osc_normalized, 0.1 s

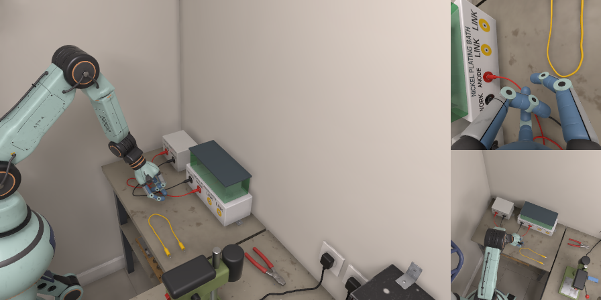R 477 -28 79, 41 -44 -80, -64 49 -60, 26, tips 0 29 102, 15 8 147, -15 8 146. Camera 50 -990 1047, 48 66 -58, 83 -55 6

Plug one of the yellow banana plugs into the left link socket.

[-0.049, -0.160, -0.015, -0.010, -0.023, -0.125, 0.63, 0.000, 0.000, 0.000, 0.000, 0.000, 0.000, 0.000, 0.000, 0.000]
